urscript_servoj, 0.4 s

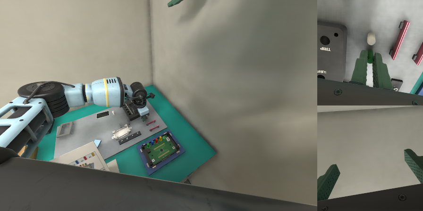R joints 161 2 -137 66 -27 19 -95, 632 53 1461, 76 56 -33, -17 -33 -93, 110. L joints 96 30 -101 86 -96 75 6, 511 161 898, 0 0 -100, -79 -62 0, 11. Torso joints 492. Base. Camera 127 11 1418, 69 9 -71, 14 -99 0
servoj([2.8111, 0.0320, -2.3881, 1.1550, -0.4655, 0.3361, -1.6646]) # right
rq_move(0) # right
servoj([1.6823, 0.5270, -1.7681, 1.5030, -1.6691, 1.3015, 0.0962]) # left
rq_move(230) # left
set_torso([0.492])
set_base([0.000, 0.000, 0.0000])

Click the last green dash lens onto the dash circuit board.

servoj([1.7237, 0.5423, -1.7466, 1.5357, -1.6410, 1.3464, 0.1040]) # left
rq_move(255) # left
set_base([0.000, 0.000, 0.0002])
